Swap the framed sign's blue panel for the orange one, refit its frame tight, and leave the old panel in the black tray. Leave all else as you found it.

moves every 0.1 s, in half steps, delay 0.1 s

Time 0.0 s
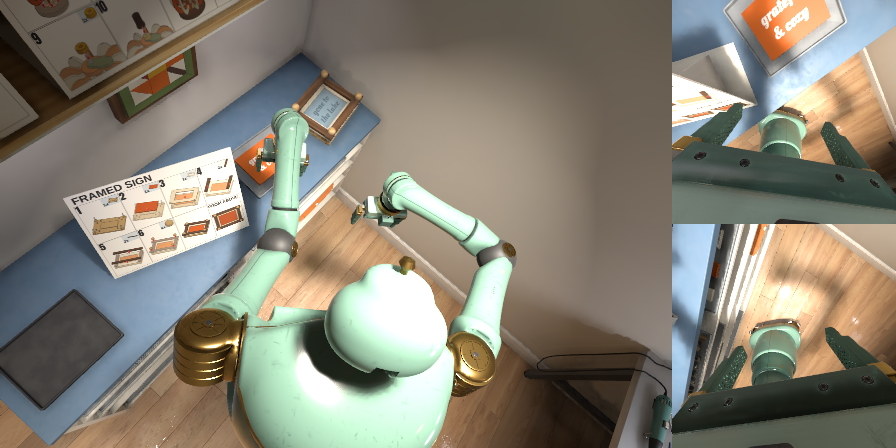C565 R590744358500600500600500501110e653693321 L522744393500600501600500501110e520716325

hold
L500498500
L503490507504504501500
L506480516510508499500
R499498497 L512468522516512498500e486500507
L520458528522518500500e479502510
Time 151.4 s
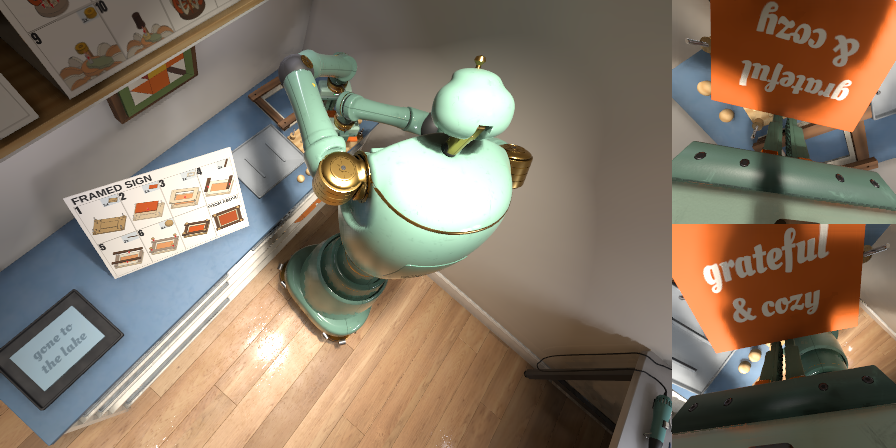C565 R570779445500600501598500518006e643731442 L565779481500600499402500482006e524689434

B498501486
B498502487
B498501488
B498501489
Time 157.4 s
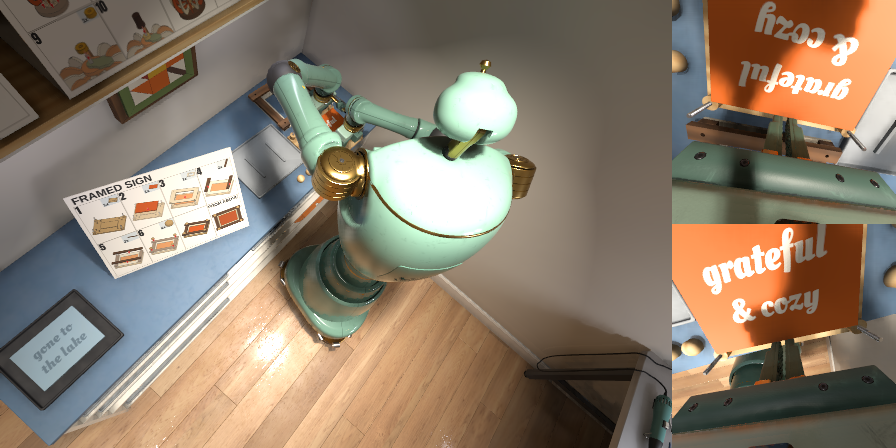C565 R581792453499600500568500573006e651736434 L555792479500600500432500427006e517696434

R496520502 L508524491
R497514505 L510520492
R498512503 L510518492
R495510504 L510514492
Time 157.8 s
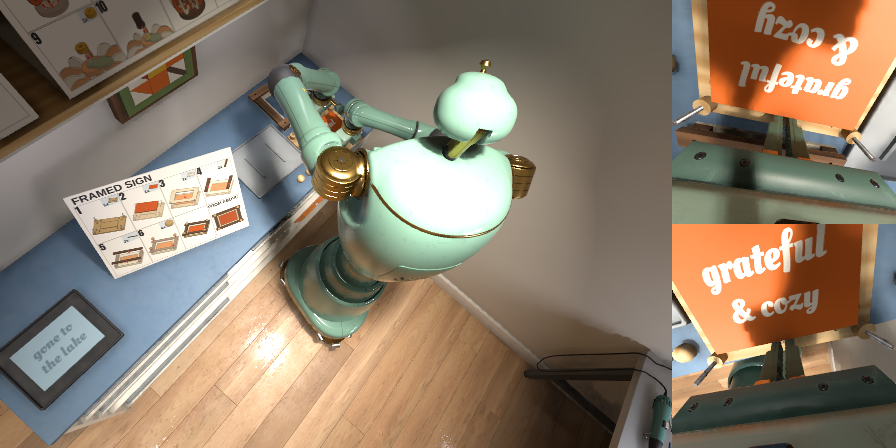C565 R581797453500600500568500573006e651737433 L555797479500600499432500427006e518700434

R495506504 L507508493
L508504491
hold
hold
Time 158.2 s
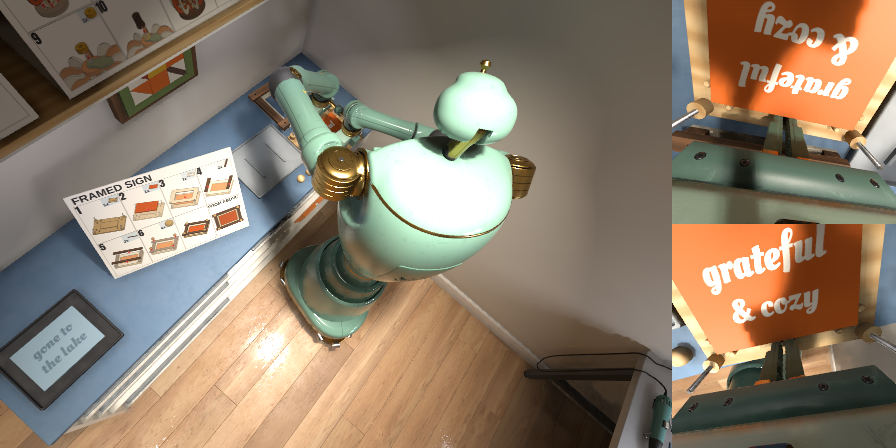C565 R581798453500600500568500573006e651738432 L555799479500600499432500427006e518701433

R500494500 L505498496
R503490495 L500492500
R502478497 L499480502
R503468499 L500468500e493474500
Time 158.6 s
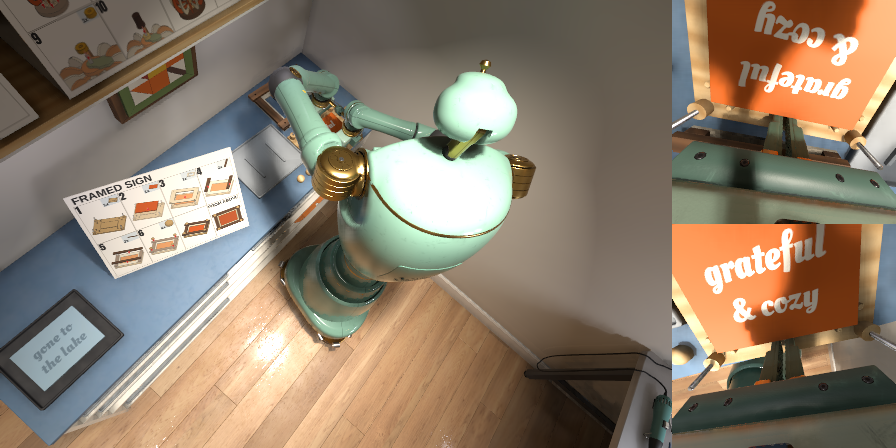C565 R582797453499600501568500573006e652738433 L555798479501600499432500427006e518700433

R501460498 L501458498e490466501
R501454498 L500454500e488468499
R500456500 L500456500e488470497
R498464499e499490504 L500464500e492476497
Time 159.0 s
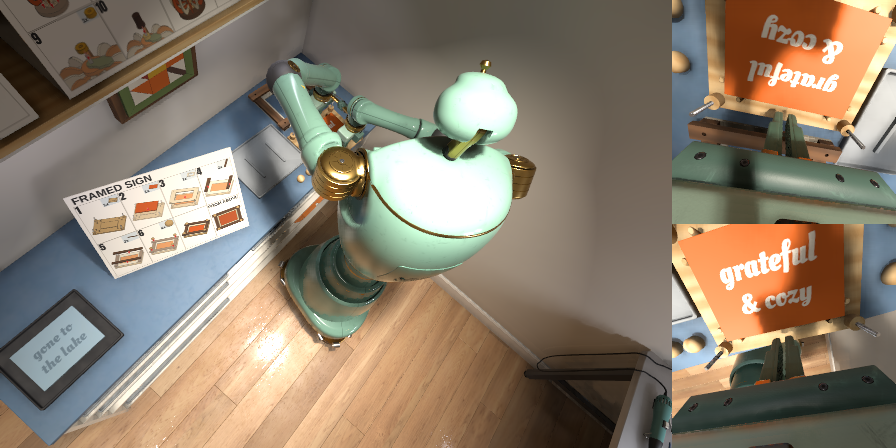C565 R582788453498600502568500573006e653734436 L555789479501600499432500427006e515693433

R500480500500500500500 L501480498
hold
hold
hold
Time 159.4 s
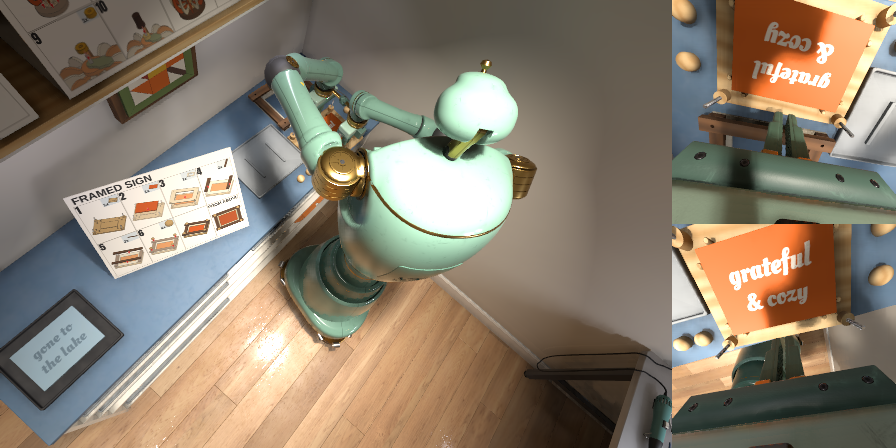C565 R582784453498600502568500573006e653734436 L555785479501600498432500427006e515691433

R499498497
hold
hold
hold
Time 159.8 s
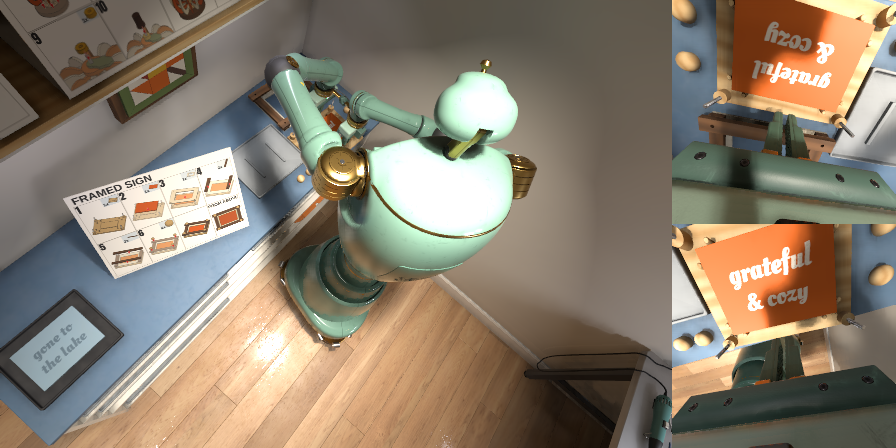C565 R582784453498600502568500573006e653734436 L555785479501600498432500427006e515691433

hold
hold
R503500499
hold
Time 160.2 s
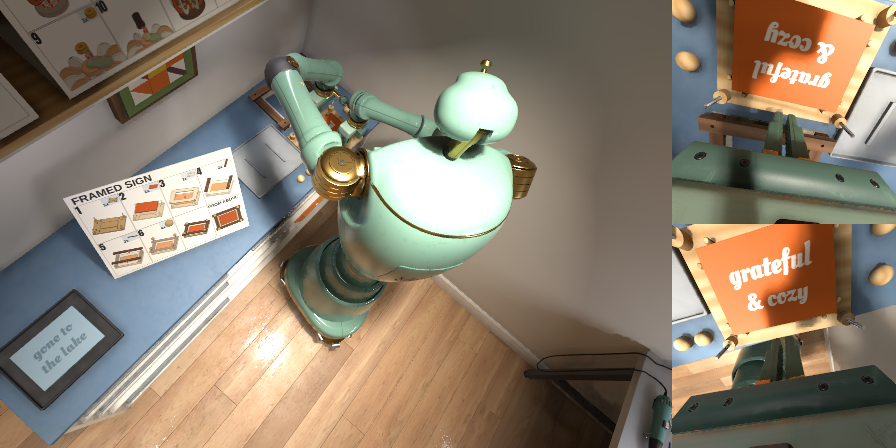C565 R582784453498600502568500573006e653734436 L555785479501600498432500427006e515691433

hold
hold
Le493510496
Le483528489
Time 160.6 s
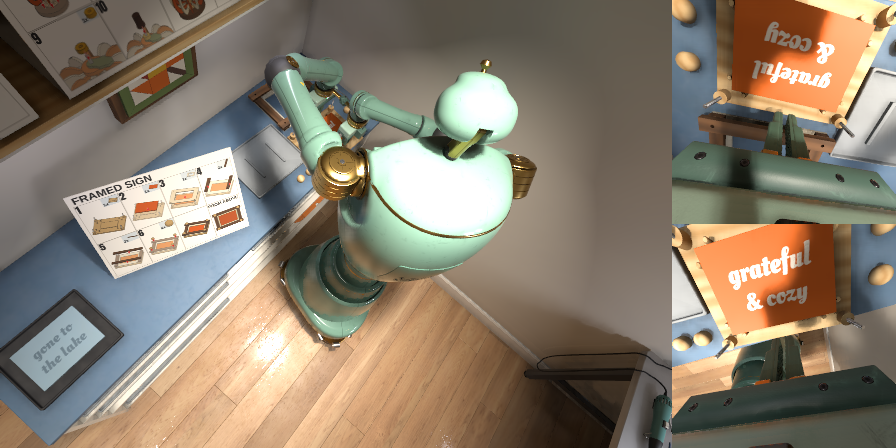C565 R582784453498600501568500573006e653734436 L555785479501600498432500427006e515692433

Le480542484
Le481546482
L498498499e483546482
Le489548481
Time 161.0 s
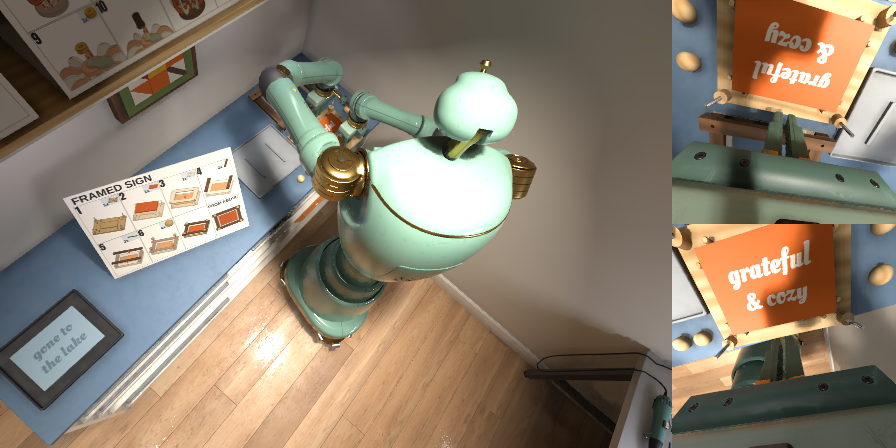C565 R582784453498600502568500573006e653734436 L555785479501600498432500427006e511699430

Le493548481
L498502499e496550481
Le498538484
L499500502
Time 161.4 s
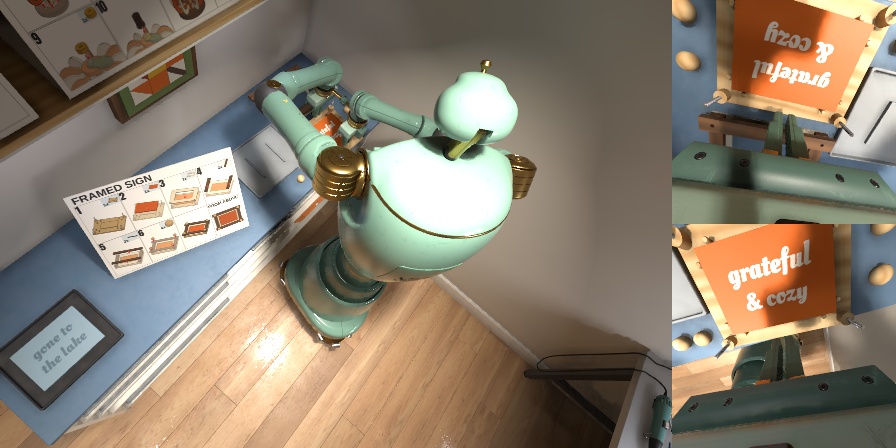C565 R582784453498600501568500573006e653734436 L555785479501600498431500427006e510712426

L500498500
hold
hold
R501484506500492500503 L499484502501492498500
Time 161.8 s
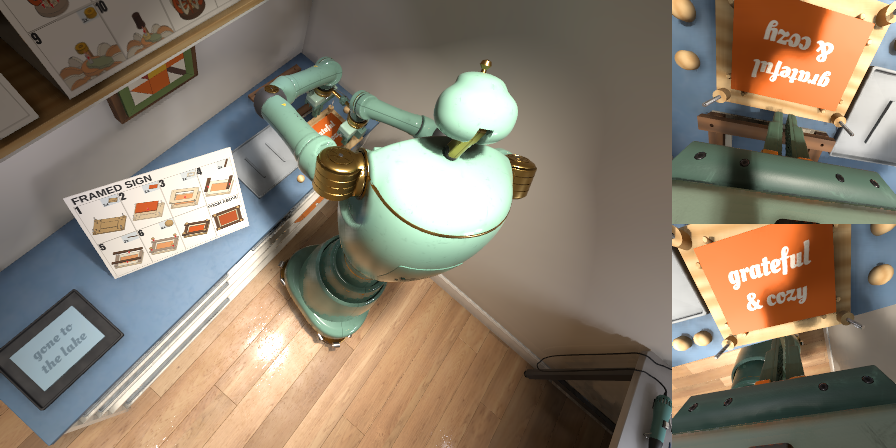C565 R582784453498600501568500573006e653734436 L555785479501600498431500427006e510712425

R502472516500478500513 L496470507501478498512
R507470536500452500500 L490476515500452500500
R511472556498426499514 L483492522500426500517
R514468569499408497500 L478500529500406500500
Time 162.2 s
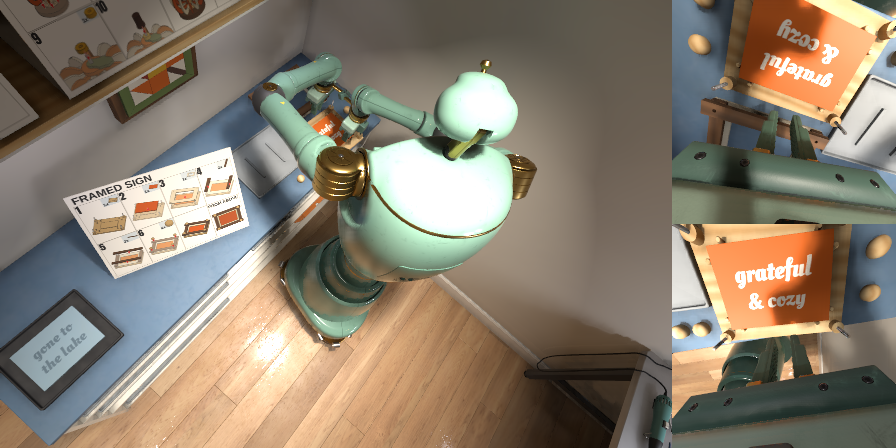C565 R583779459498600501546500589032e653729439 L553781481502600499454500411031e509709426

R515468575501400498513 L475500529499398502513
R515466578500396500500 L474498531499396502500
R515466575500394500511 L476500532499396502511
R512470571503402499500 L478506529499402502500
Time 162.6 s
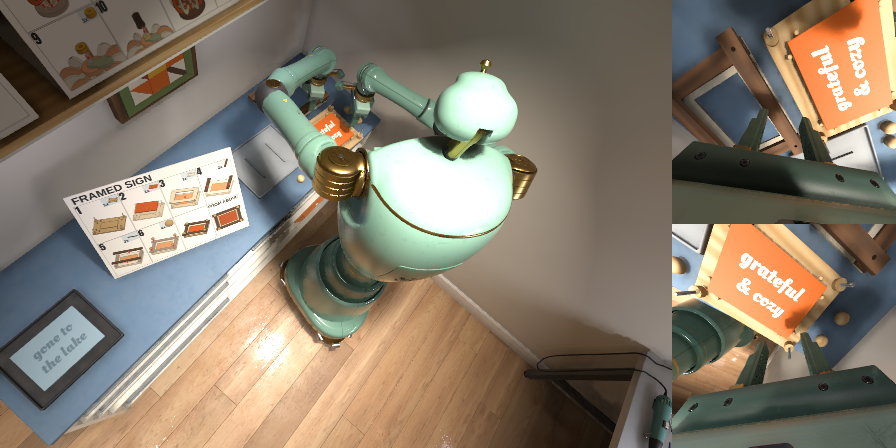C565 R586773473499600499482501598046e651724442 L548781488502600500519500402044e511708427

R511474563503416499500 L482514524499416502500
R509482540503444499500 L487526515500446500500
R505492518503476499500 L494534506502478501500
L500522500502494501500
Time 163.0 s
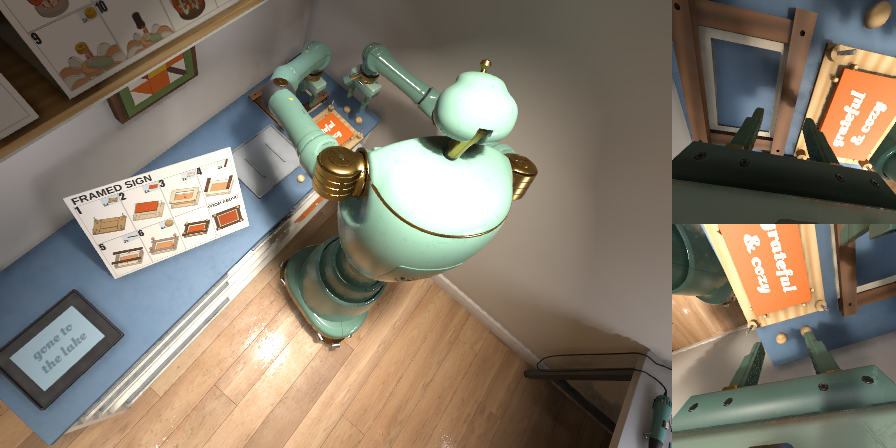C565 R588767487500600500428500569057e647717445 L544786493501600500573499432055e516710430

R500498500500498500500
L500500500
hold
hold
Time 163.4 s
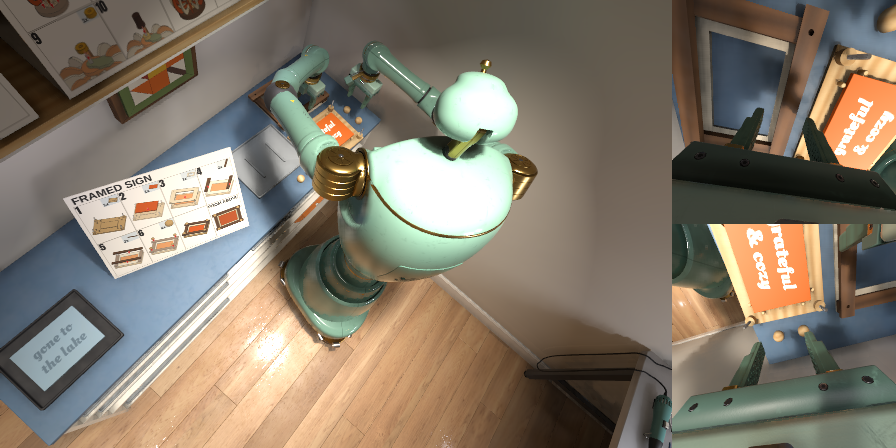C565 R588767487500600500426500568057e647717445 L544788493500600500574500433055e516711430

L501498498
hold
hold
L501520498
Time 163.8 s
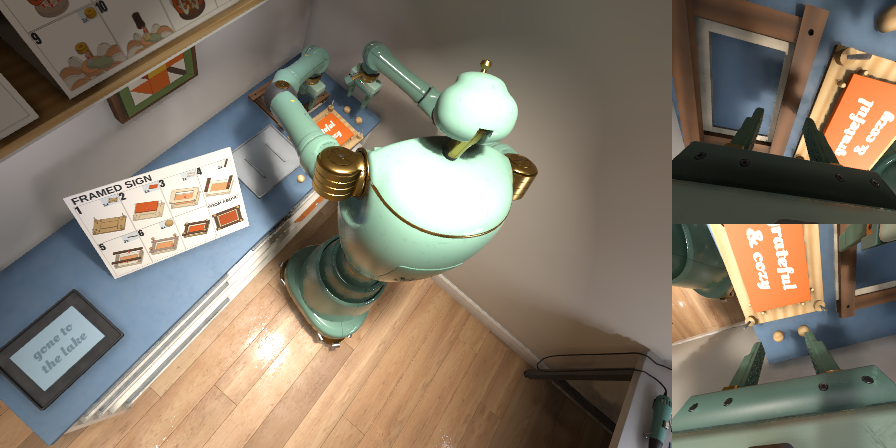C565 R588767487500600500426500568057e647717445 L544788493500600500574500432055e516711430

L502542497
L504552498
L501550498500500500500
L502544497
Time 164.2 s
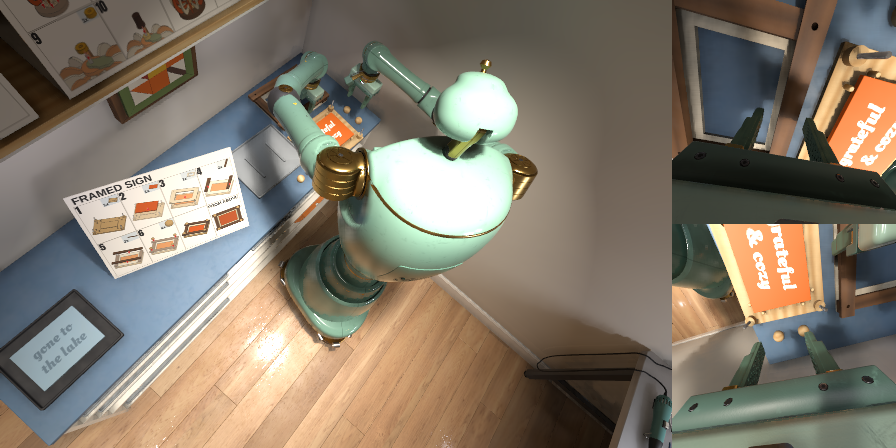C565 R588767487500600500427500568057e647717445 L544795493500600500574500432055e520715429

L501532498
L501516498
hold
hold
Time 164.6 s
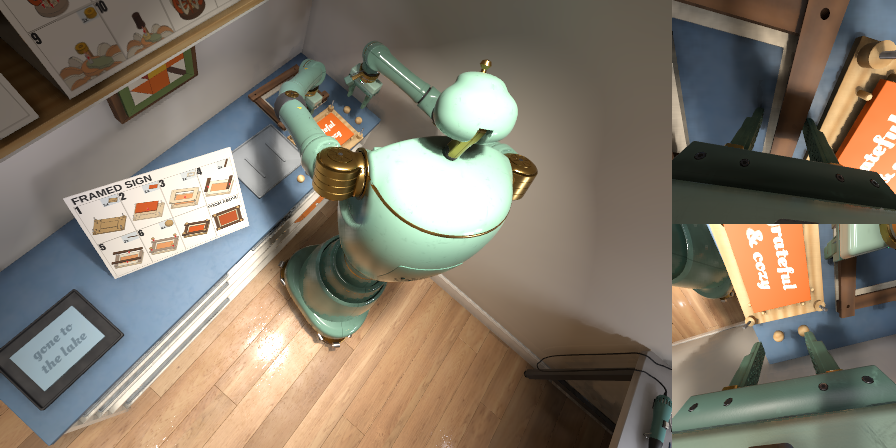C565 R588767487500600500427500568057e647717445 L545803493500600500574500432055e524719429

L500500500500500500497
hold
hold
L501498498500500500497
